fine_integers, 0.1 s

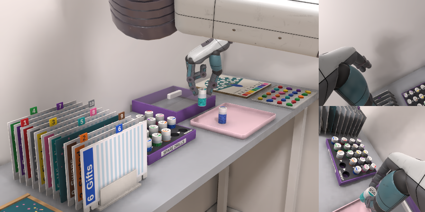R 779 -249 928, 0 0 -100, 79 62 0, 9, tips 21 37 153, 24 77 155, 9 55 79. L 831 65 1325, 0 0 -100, -100 0 0, 119, tips 22 14 152, 30 -130 154, 6 -130 154. Camera 145 890 1325, 54 -78 -33, -82 -57 0
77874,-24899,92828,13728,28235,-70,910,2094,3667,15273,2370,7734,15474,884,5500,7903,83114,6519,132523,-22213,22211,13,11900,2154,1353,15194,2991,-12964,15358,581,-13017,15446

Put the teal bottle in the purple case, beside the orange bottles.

77878,-19457,92851,13395,28321,33,0,2319,5231,14825,2652,6027,14951,884,5545,7831,83127,6582,132522,-22219,22209,1,11900,2155,1352,15195,2991,-12964,15358,581,-13017,15446
